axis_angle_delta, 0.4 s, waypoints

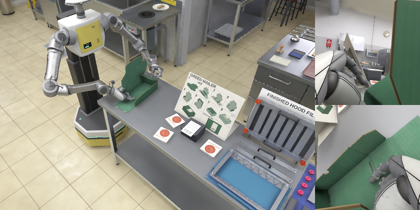R 588 -29 46, -8 97 -23, 77 -8 -64, 59, tips 10 1 134, 17 104 133, 7 47 80, -10 44 72. L 643 183 76, 44 -75 -49, -82 -12 -56, 28, tips 15 -20 122, 16 -82 124, 7 -47 80, -11 -43 71. Base. Camera 1723 -946 1245, -50 54 -68, 73 68 -1

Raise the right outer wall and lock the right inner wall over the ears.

right position: 0.2 0.0 -0.3; rotation: 0.60 0.78 -0.19 1.1; gripper: 6.4; thumb: 0.0 0.2 0.0; index: -0.9 1.3 -0.3; middle: 0.0 0.0 0.0; ring: 0.0 0.2 0.2
left position: 0.2 -0.1 0.0; rotation: -0.48 0.58 0.66 1.0; gripper: 2.9; thumb: -0.1 0.2 0.1; index: 0.0 0.0 0.0; middle: 0.0 0.0 0.0; ring: 0.0 0.0 0.0
base: 0.0 0.0 0.0
